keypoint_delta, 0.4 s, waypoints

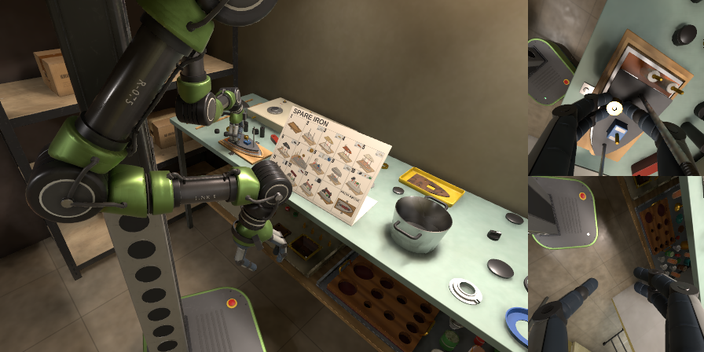R 30 623 513, 29 95 11, 89 -31 33, 49, tips 0 -34 146, 12 32 147, -12 32 147. L -90 720 1283, 0 100 -1, 37 1 93, 15, tips 0 17 144, 12 -14 146, -12 -16 146. Base. Camera 775, 3 59 81, 100 -4 0

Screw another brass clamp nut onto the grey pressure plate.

R500500500497501499505499502t500500500i500500500m500500500 L502501500504500476493500522t500492497i500508497m500508497 B500500500
